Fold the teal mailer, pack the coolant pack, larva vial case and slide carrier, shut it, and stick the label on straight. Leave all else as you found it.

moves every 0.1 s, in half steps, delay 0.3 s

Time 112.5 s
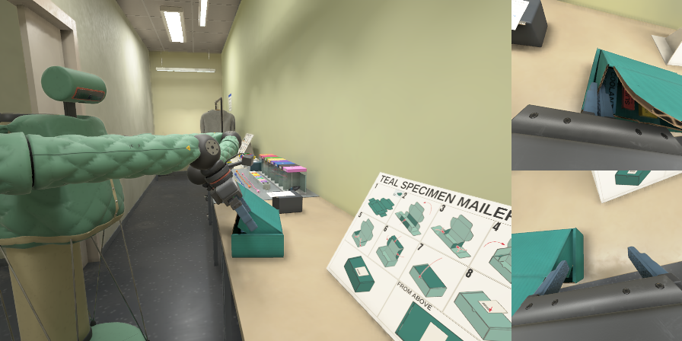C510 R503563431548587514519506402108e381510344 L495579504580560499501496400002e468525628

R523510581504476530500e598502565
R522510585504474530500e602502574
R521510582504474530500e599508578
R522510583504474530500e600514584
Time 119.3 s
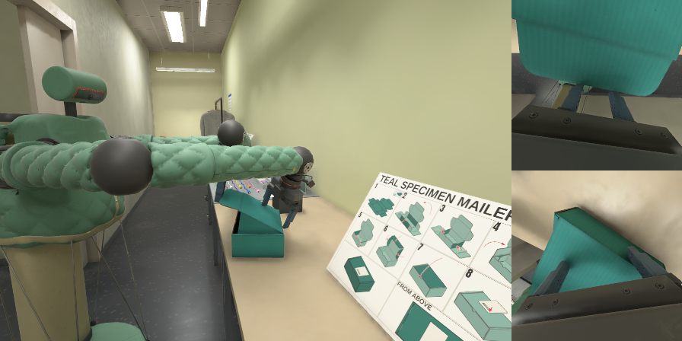C510 R518579481468590528557542429109e435519390 L472565476479598500497500400046e474529600

L522538503499500485500
L526534502500500482500
L530530503499500477500
L534526504499500477500
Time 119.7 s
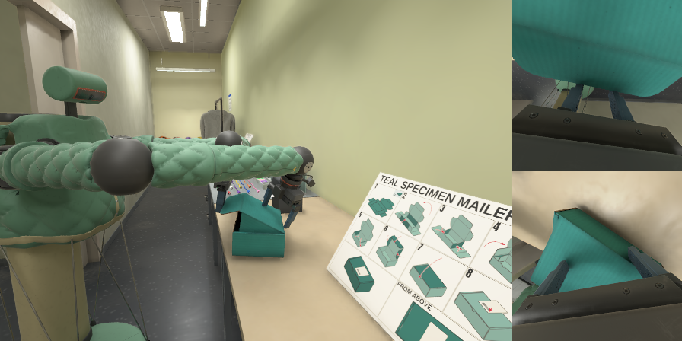C510 R519579481468590528557542429109e434519390 L474574476485599500497500400046e474531601

L538522502500500482500
L538516502499500487500
L528506502500500492500
L518496502500500492500
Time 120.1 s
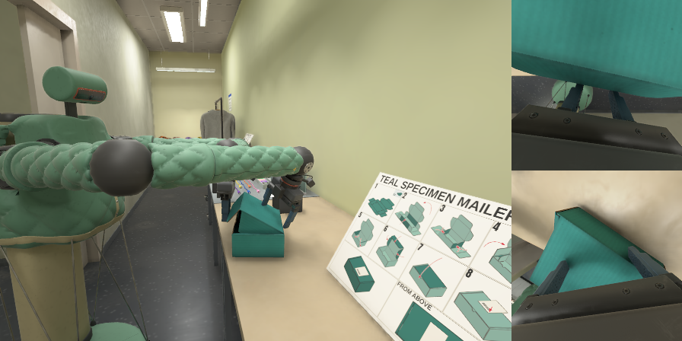C510 R518579481467590529556543429109e434520390 L480581476499600500497500400046e474532602

R497512503e509506514
R497522503 L505494503
R495534505496496499500
R495544505496492499500 L502494502
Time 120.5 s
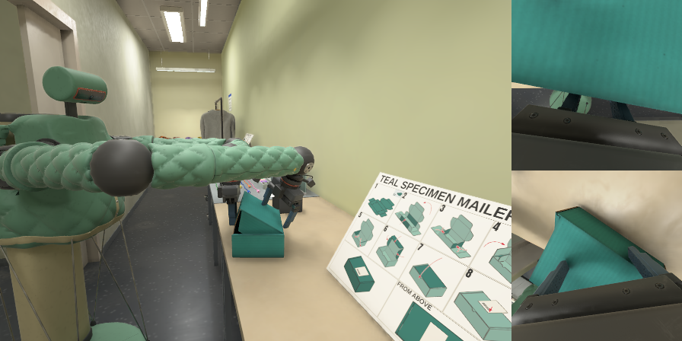C510 R518579481466590529556544430109e434519390 L485583476504600500498500400046e474532602

R492550506497492497500 L487492503501500494500
R494542507497494495500 L469490503500500490500
R495526505497496495500 L456490503499500487500
R495518505497496497500 L454490504499500487500e500490500
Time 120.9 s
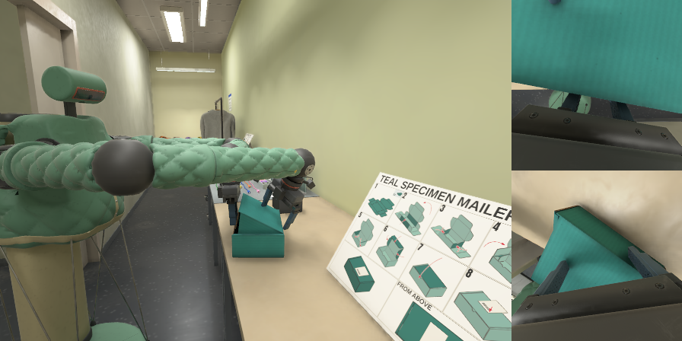C510 R518583481464589528558545432109e436522392 L485582476505600500498500400046e474531602

R495516505 L470492504500500492500
R495518503
hold
hold
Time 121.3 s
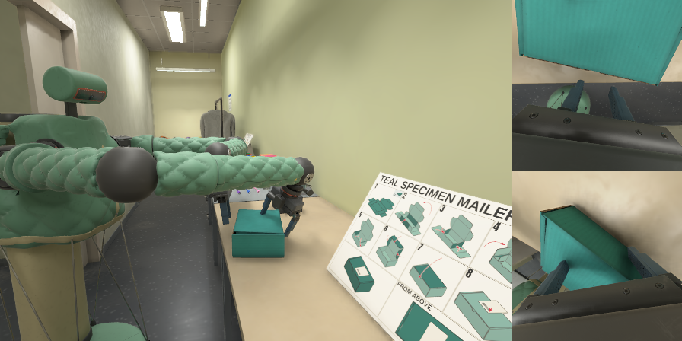C510 R518588482464589526562544435108e436524392 L477581476513599499498500400046e474528602

hold
R501468496493504496500e506482512 L513484542510510492484
R503432484489510493500e498460502 L529470582520520486500
R502426466486520491500e485452484 L537462602525524481500
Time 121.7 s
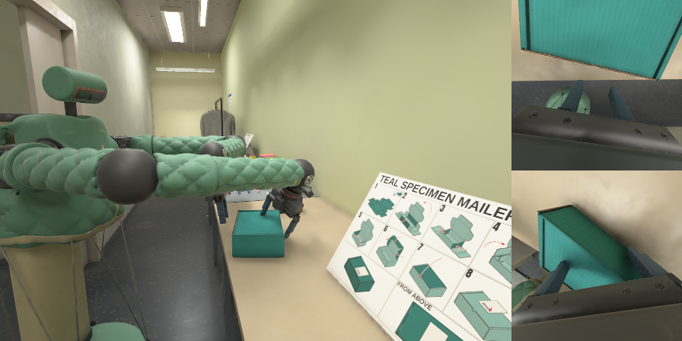C510 R518589482464589527561545435109e436525392 L476581476514599500498500400046e474528602

R493454449482528488500 L535464600525526481500
R490480436482532488500 L534472596525526481500
R490486434482534490500 L541474593525524481500
R490488434482536490500 L542480596527524479500e479464557
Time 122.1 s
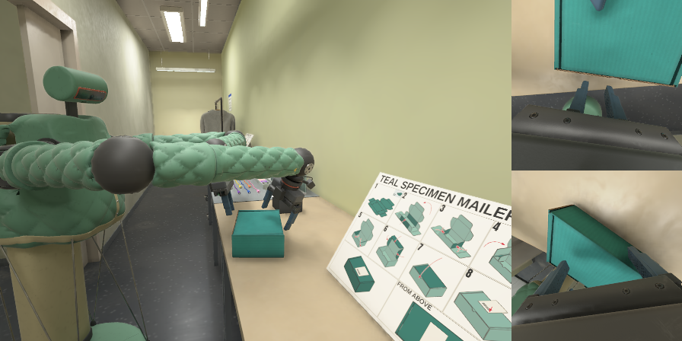C510 R518578477470592524556538426108e431515386 L482576492524596510485514402030e471519614

R491488439482534490500e472478471 L541482593525524481500e477466558
R490486436482534490500e470478471 L541484593525522479500
R487484438484534490500e471478473 L539486591523522479500
R488484436484534490500e473480475 L536490586525522479500
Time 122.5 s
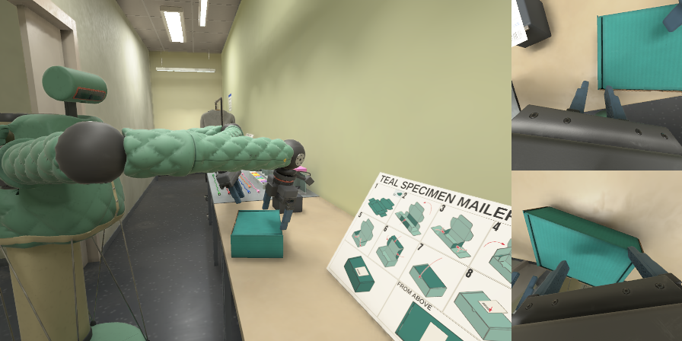C510 R516576463483597518538523410108e423509377 L491572511540589521471534411030e466511627

R490486434482534490500e472482477 L537492582525522479500
R490486436482532490500e477484483 L531492571525522479500
R489488438484532490500e477486483 L530494566526522477500
R492488461489522493500 L524492559526522477500
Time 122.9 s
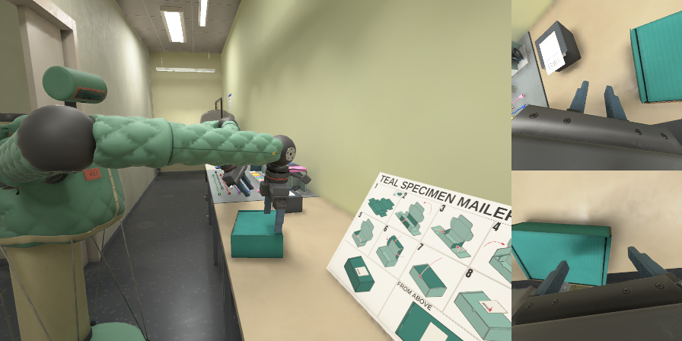C510 R514573450493599509516510402108e415503370 L499569530556578528464553424030e460506640

R495494487 L521494554526520477500
L518494549526518477500
L517496545526518477500
L514496538526518477500
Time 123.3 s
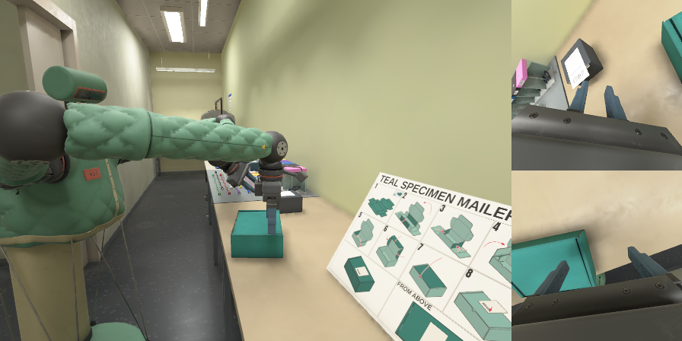C510 R513572439500600500497500400108e410500366 L505568543572562531463572441030e455503649

L511496535526518477500e490488510
L509502533528518477500
L507508532528518476500
L508522530528516477500
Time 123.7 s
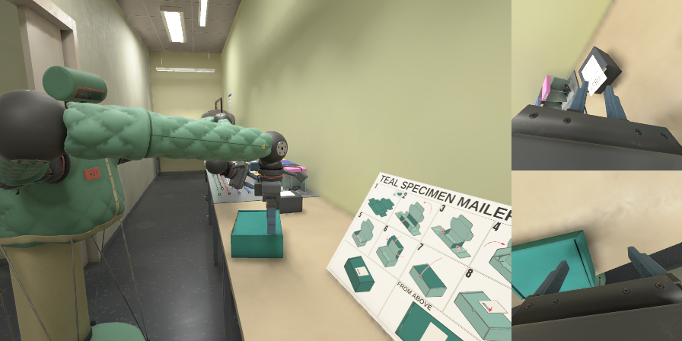C510 R513572440500600500497500400108e410500366 L509568551585544530469586460030e452500653

L506534526528516477500e505536507
L503554521530514478500e511580515
L500570516527512479500e510616521
L498550510517508487500e508584512
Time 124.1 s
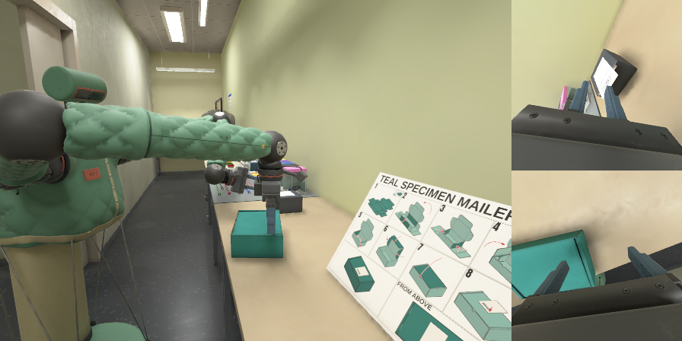C510 R513572440500600500498500400108e410500366 L511571558594524526481596482030e451502656

L497520503e503542503
Le503508495
hold
hold
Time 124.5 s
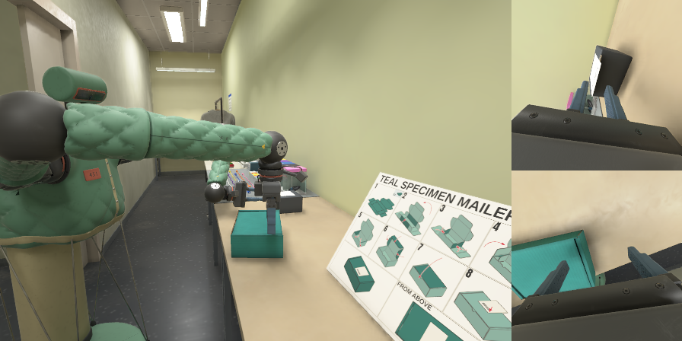C510 R513572440499600500498500400108e410500366 L511582560597509521491600498030e451517660

hold
hold
hold
L498498500500500498500
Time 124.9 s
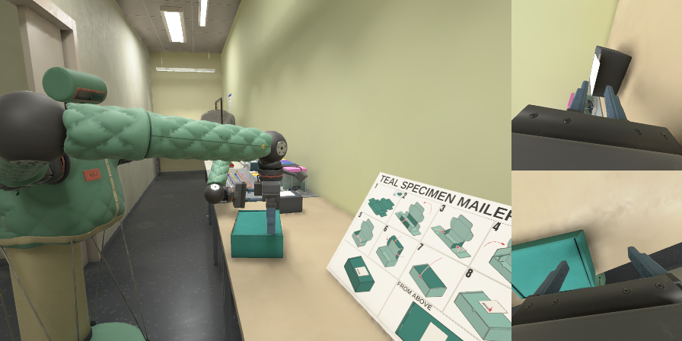C510 R513572440500600500498500400108e410501366 L511582560597509521491600498030e451517660

hold
hold
hold
R498496500500500500460 L516496503e499522504
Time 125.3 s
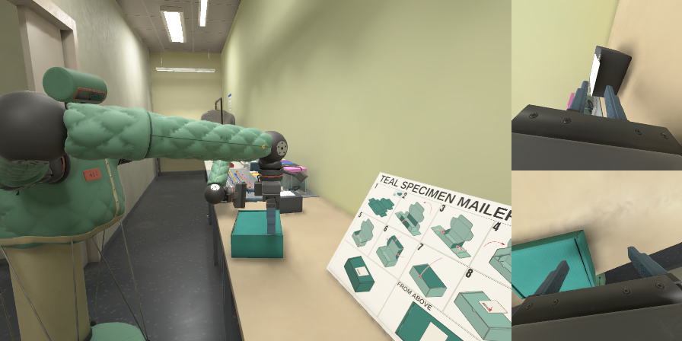C510 R513572440500600500498500400108e410501366 L511582560597508521492600498030e451517659

R498496500500500500460 L533496507e495534513
R498498502500500500460 L543498512e495528511
R498498502500500500460 L541498509e500514502
R496498499500500500460 L524498503e503506497
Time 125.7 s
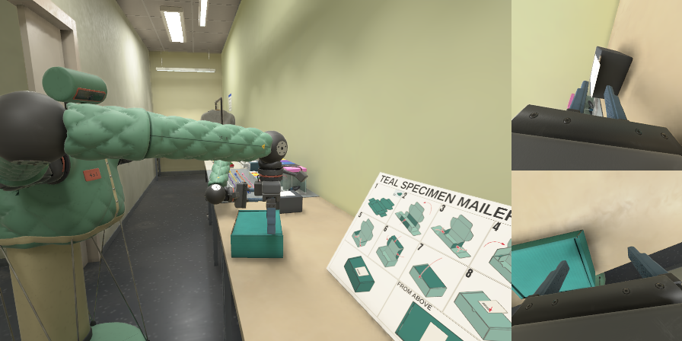C510 R513572439500600500498500400098e410500366 L515582561597509521492600498030e450520661

L508496500e506502493
hold
hold
hold
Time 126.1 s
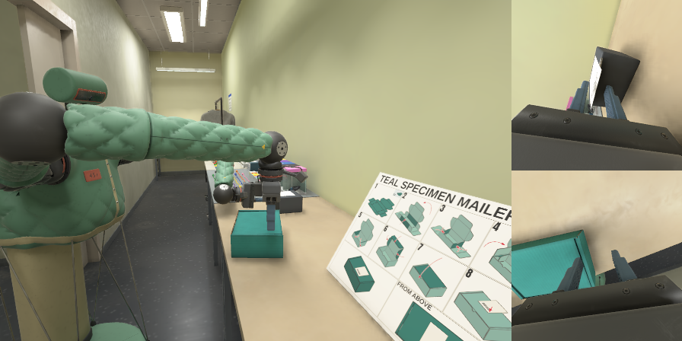C510 R513572439499600500498500400036e410501366 L521583562597509521492600498030e450521662

hold
hold
hold
hold
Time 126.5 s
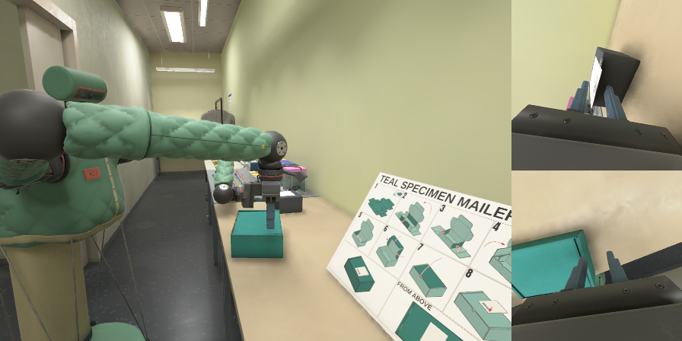C510 R513572440499600500498500400036e410500366 L521583562597509521492600498030e450521662

hold
L496496499
L496494499
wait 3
L498498500500500500470
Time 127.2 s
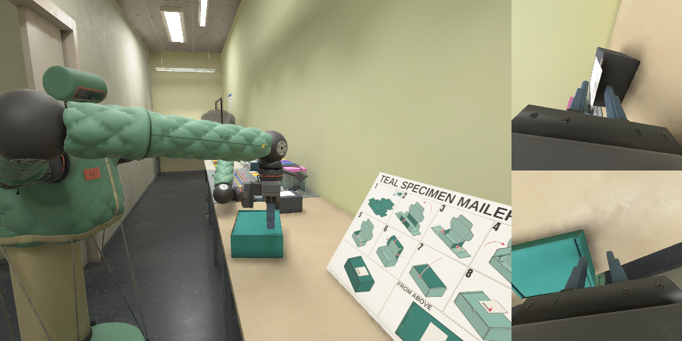C510 R513572439499600500498500400036e410500366 L520582562597509521492600498030e450521662

hold
hold
hold
R498498500
hold
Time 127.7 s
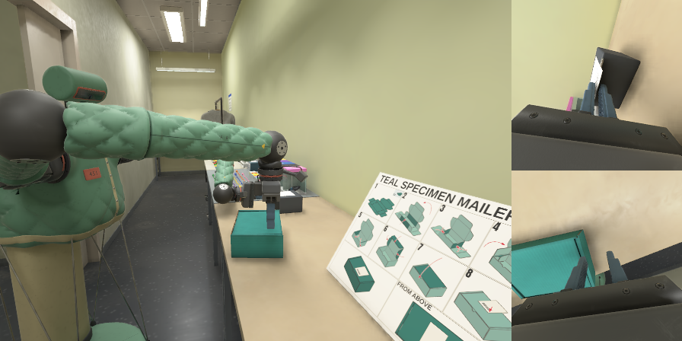C510 R513572440500600500498500400036e410500366 L520581562597508521492600498000e450521662

L498498502499500506500
L500490502497500512500
L500478502497500514500
L502468500497500514500
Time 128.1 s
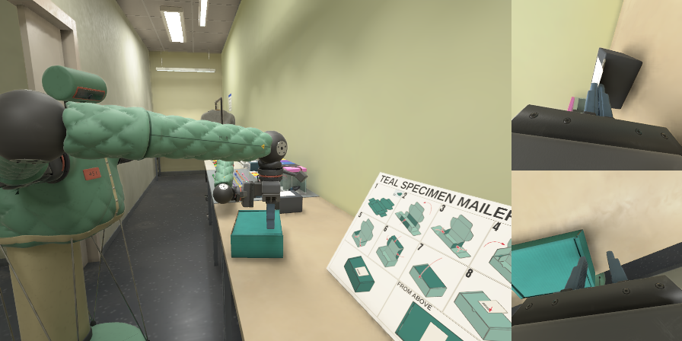C510 R513572439499600500498500400036e410500366 L520581562597508521492600498000e450521662

L502462500497500516500
L500458500497500516500e493472505
L494446501497500512500e490468506
L482426496499500506500e491464504
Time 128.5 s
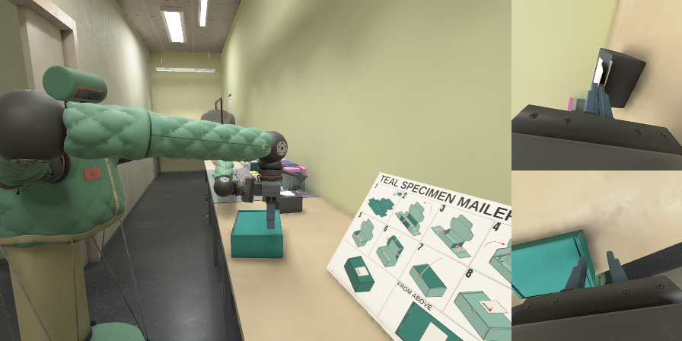C510 R513572439499600500498500400036e410500366 L521576562596518521482598496000e447517665

L473422474499502504500e503470486
L472434434500504500500e528470455
L472460404500508500500e550482425
L475476394500508500500e555484412
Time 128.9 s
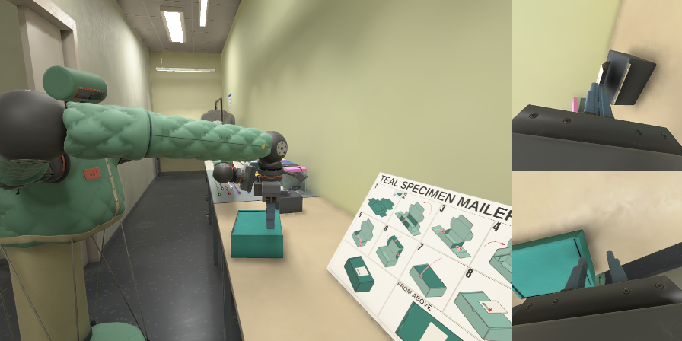C510 R513572440500600500498500400036e410500366 L518563560595524520476597495000e445509667

L473484392500508500500e556490406
L471494393500508498500e555500402
L471498393500508500500e552506403
L471502393500508500500e549506400
